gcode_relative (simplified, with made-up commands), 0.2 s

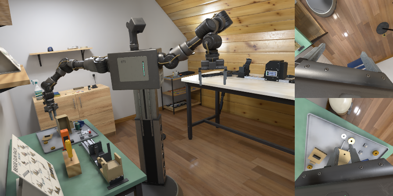R 82 -790 960, 0 1 -100, -100 8 0, 31. L 353 512 1282, 0 0 -100, 0 100 0, 110. Base. Camera 1465 471 1527, -92 -27 -27, -25 96 -9

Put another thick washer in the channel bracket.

T1 G91 G1 X-5.9 Y-9.9 Z-29.8 A-0.1 B0.0 C0.4 S30.8
